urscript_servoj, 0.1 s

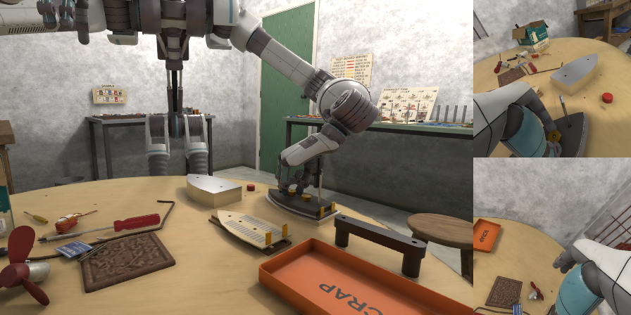R joints 81 58 -51 131 -127 93 -120, 613 -211 423, 0 0 -100, 100 0 0, 119, tips 21 -14 152, 30 130 154, 6 130 155. L joints 52 47 -45 86 94 -80 -63, 584 272 52, -27 0 -96, -5 100 2, 8, tips 19 -37 153, 24 -76 155, 9 -55 87. Torso joints 502. Base. Camera 1235 -54 291, -95 25 -21, 25 97 0
servoj([1.4116, 1.0131, -0.8928, 2.2859, -2.2086, 1.6240, -2.0896]) # right
rq_move(0) # right
set_thumb([0.021, -0.014, 0.152]) # right
set_index([0.030, 0.130, 0.154]) # right
set_middle([0.006, 0.130, 0.155]) # right
servoj([0.8991, 0.8286, -0.7843, 1.5006, 1.6421, -1.3963, -1.0912]) # left
rq_move(239) # left
set_thumb([0.019, -0.037, 0.153]) # left
set_index([0.024, -0.076, 0.155]) # left
set_middle([0.009, -0.055, 0.087]) # left
set_torso([0.502])
set_base([0.000, 0.000, 0.0000])

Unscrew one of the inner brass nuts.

servoj([1.4118, 1.0130, -0.8934, 2.2845, -2.2092, 1.6240, -2.0909]) # right
servoj([0.7416, 0.9221, -0.6853, 1.6449, 1.5802, -1.0867, -0.7106]) # left
rq_move(255) # left
set_thumb([0.022, -0.048, 0.150]) # left
set_index([0.025, -0.065, 0.151]) # left
set_middle([0.009, -0.055, 0.085]) # left
set_base([0.000, 0.000, 0.0001])
